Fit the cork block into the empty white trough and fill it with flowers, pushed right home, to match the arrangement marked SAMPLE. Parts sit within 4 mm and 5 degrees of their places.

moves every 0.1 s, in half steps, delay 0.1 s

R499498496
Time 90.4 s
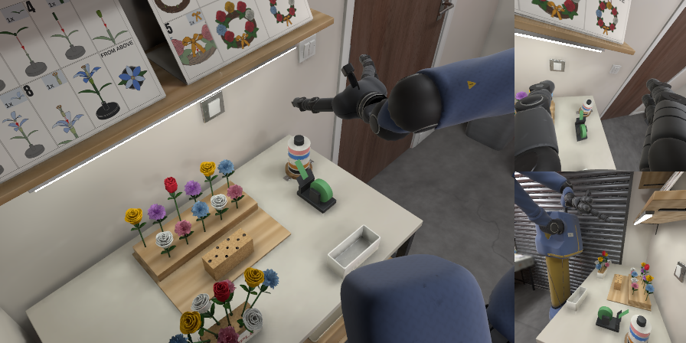C545 R536642460475533591590473535152t500408677i515590678m485590678e657571380

B499498500
R499496496 B495492499
B490485498
B485478498
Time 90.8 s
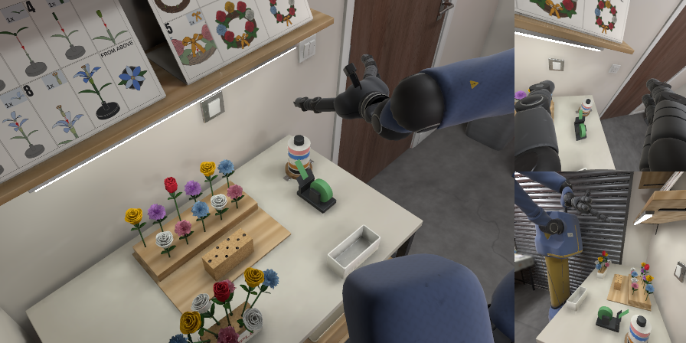C545 R539642460475533591590472534152t500408677i515590678m485590678e660571380

B481472497
B478467497
B474461496
B472458496
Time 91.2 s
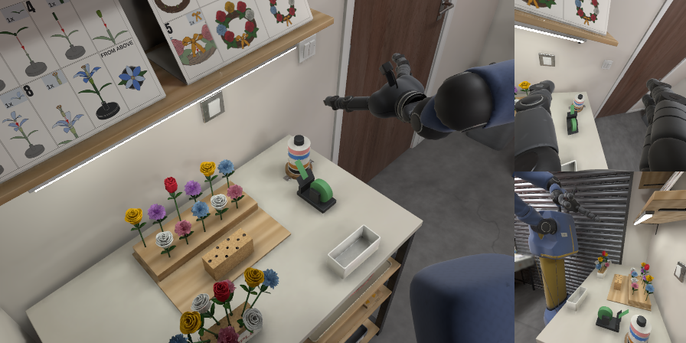C545 R558642460476533591590473534152t500408677i515590678m485590678e676572378

B472458496
B471457495
B471457495
B473459496
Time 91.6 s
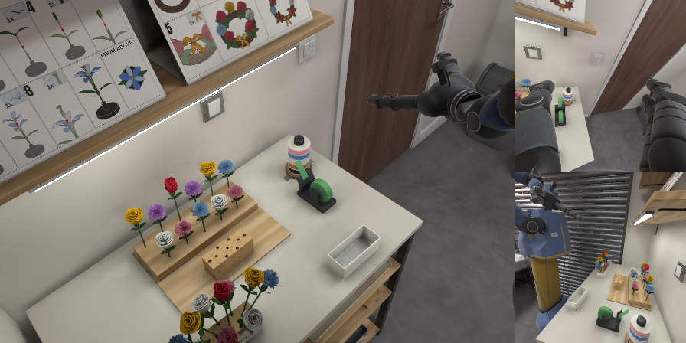C545 R583642458477533592591473532152t500408677i515590678m485590678e699571376

B475463496
B478468496
B483474497
B487480498
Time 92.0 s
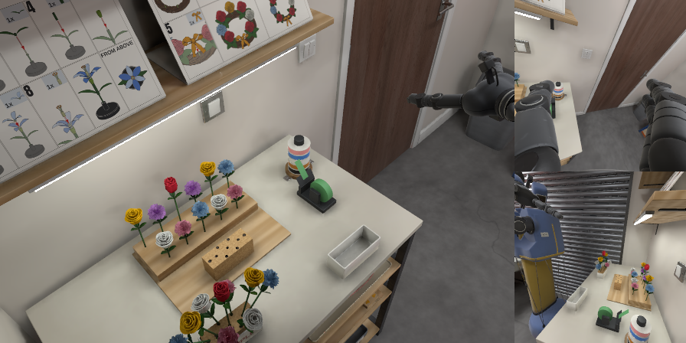C545 R604642457478533592591473532152t500408677i515590678m485590678e720571373

B492488499
hold
hold
hold
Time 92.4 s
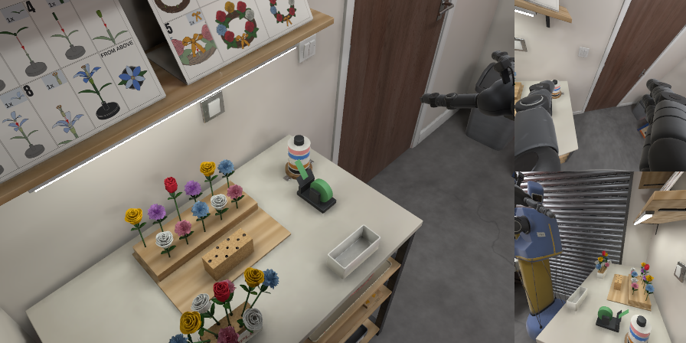C545 R610642457478533592591473531152t500408677i515590678m485590678e726570372

hold
hold
R503498494
R499504496e509520506
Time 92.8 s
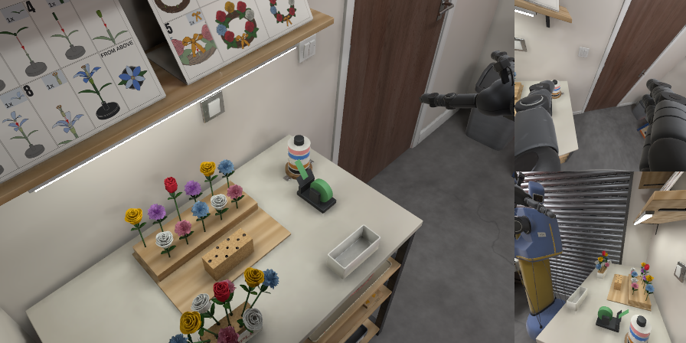C545 R610642457478533592591473531152t500408677i515590678m485590678e728571372

R494516497e509534506
R494530497e513550504
R499542496e513558504
R501550496e511558508
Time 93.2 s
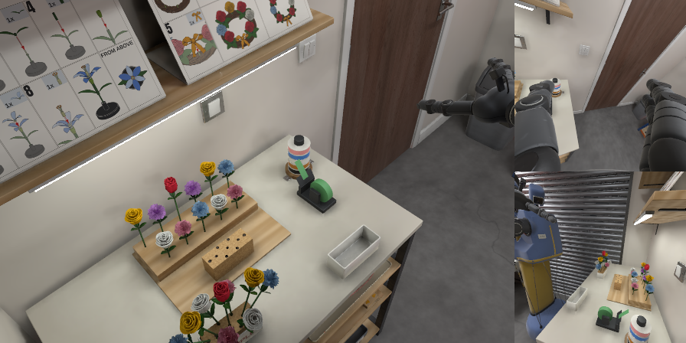C545 R609648457478533592591473531152t500408677i515590678m485590678e727575373

R501548496e511558508
R499540496e513556504
R497536493e514556503
R497538493e513556504
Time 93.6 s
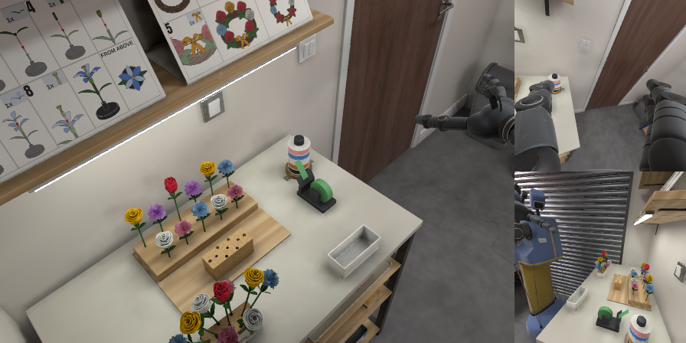C545 R609659457478533592591473531152t500408677i515590678m485590678e727585373

R499538496e513556504
R498536498e513556504
R498538498e513556504
R499536496e513556504
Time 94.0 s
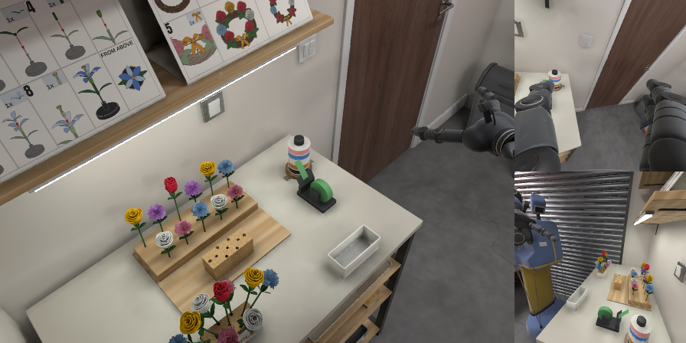C545 R609668457478533592591473531152t500408677i515590678m485590678e727594373

R499532496e514554503
R499524496e517554497
R499510496e516538499
hold
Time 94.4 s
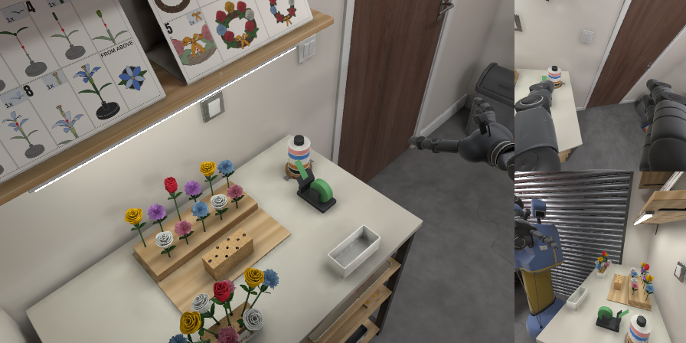C545 R609675457478533592591473531152t500408677i515590678m485590678e727603372

hold
hold
hold
hold
hold
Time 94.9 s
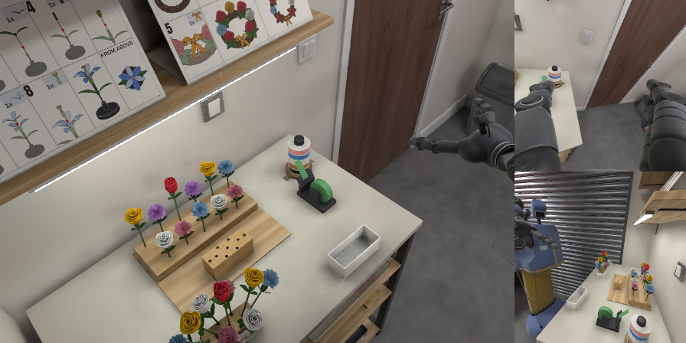C545 R609675457478533592591473531152t500408677i515590678m485590678e727604372

R501498496
R505498497498502502500
R511500498497502504500
R514504499497502504500e529526497
R516506499495504505500e527522495
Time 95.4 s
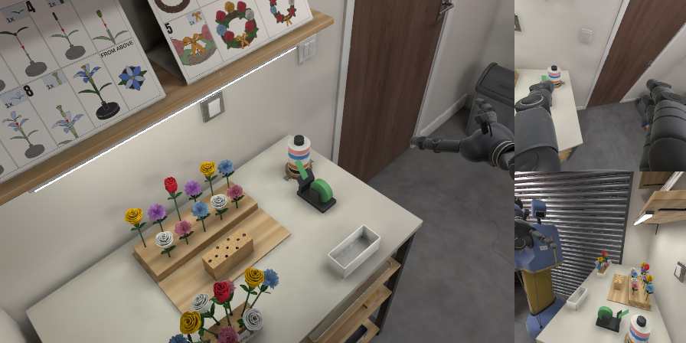C545 R611675457479534592592474531152t500408677i515590678m485590678e729605372

R518506499493504507500e532526494
R520508500493504507500e536532494
R525510498492506509500e538536493
R527512499490506508500e540538491
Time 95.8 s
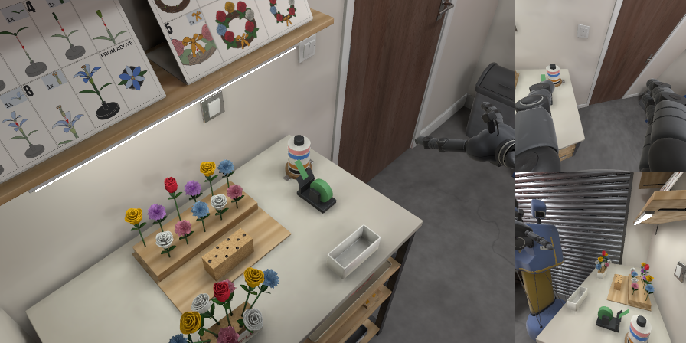C545 R615677458480537590594480529152t500408677i515590678m485590678e734608370

R529516499490506510500e544542492
R529518497490506512500e546546492
R527520497488506512500e546550492
R525522496485506514500e546554492
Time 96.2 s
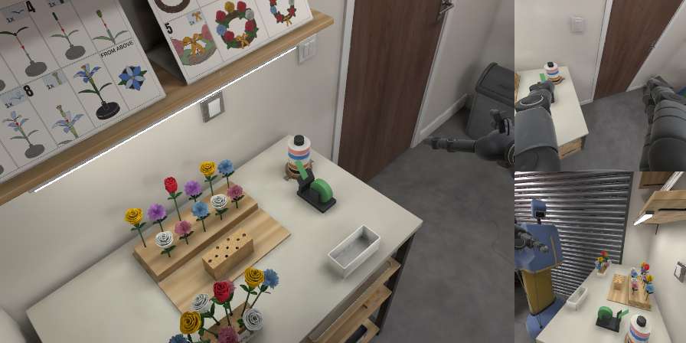C545 R622682458480543588596491526152t500408677i515590678m485590678e741615368

R523526494485504516500e549558489
R523528494485504516500e548562491
R520530491485504516500e545566496
R514534490483504517500e545570496
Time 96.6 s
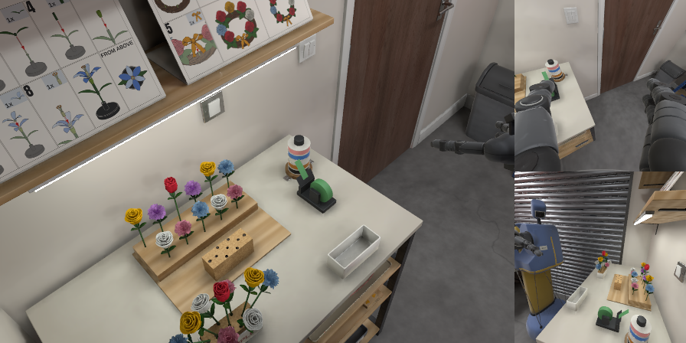C545 R628688458478550584597504523152t500408677i515590678m485590678e750624365

R510532490483502517500e541572497
R506534489480502519500e541578499
R501534486480500519500e538580501
R495536485480498519500e534584504
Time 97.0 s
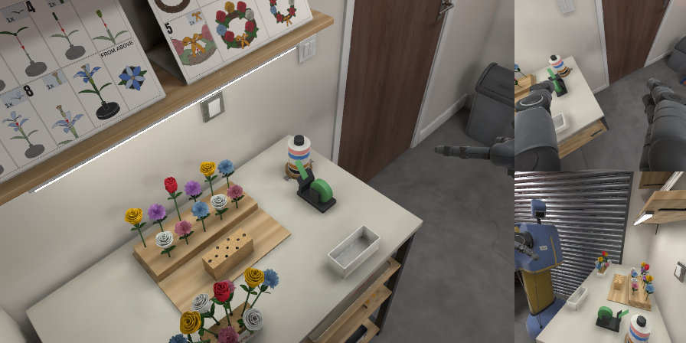C545 R630697456472557577596521519152t500408677i515590678m485590678e758637364

R487534483480498519500e531582508
R481534482480498521500e526586511
R475534479480496521500e524590513
R470532476480494519500
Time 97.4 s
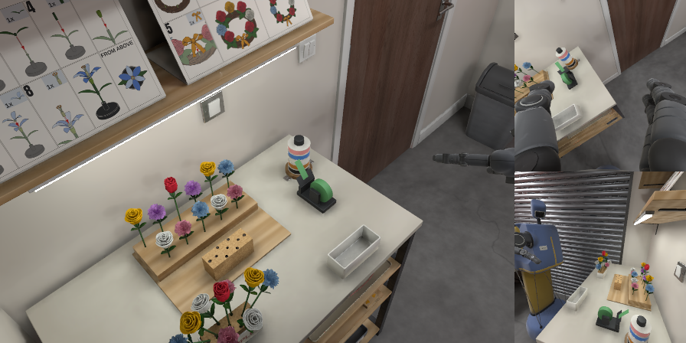C545 R628705453462563567591538516152t500408677i515590678m485590678e764651365

R464528475480492519500
R458526474480492519500
R454524473480490519500e502576521
R450520473481490517500e502576525
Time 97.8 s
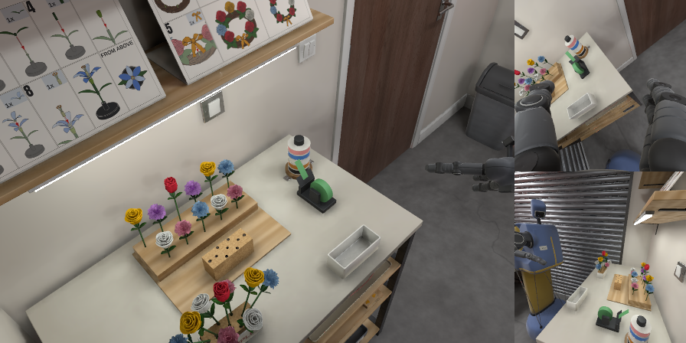C545 R620713447449566555583554513152t500408677i515590678m485590678e766668369

R447516470483488517500e496564522
R445512470483488517500e492550519
R443508467483488515500
R443506465483486513500
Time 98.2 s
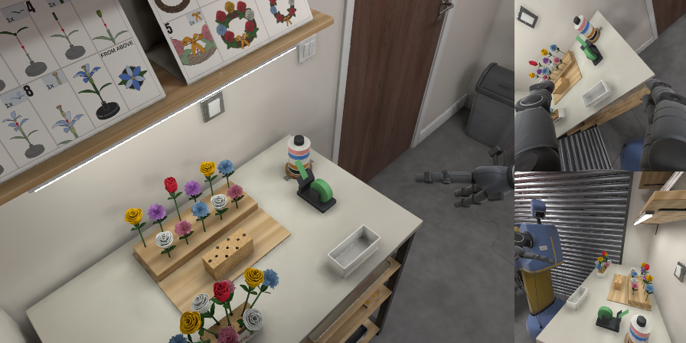C545 R609717441436565541574566512152t500408677i515590678m485590678e765686377

R444506463483484513500
R445502466483486513500
R448498464486486512500
R450498464488486510500
